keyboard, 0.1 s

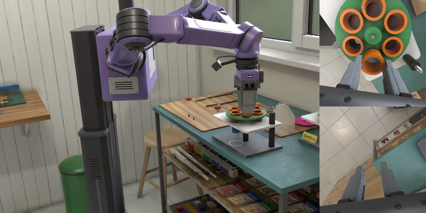R 239 368 1113, 0 100 -1, 3 1 100, 32. L 304 451 1404, 1 100 6, 96 1 -27, 41. Base. Camera 634, -2 30 95, 100 7 0

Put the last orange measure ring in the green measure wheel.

L> f2 s1 x40
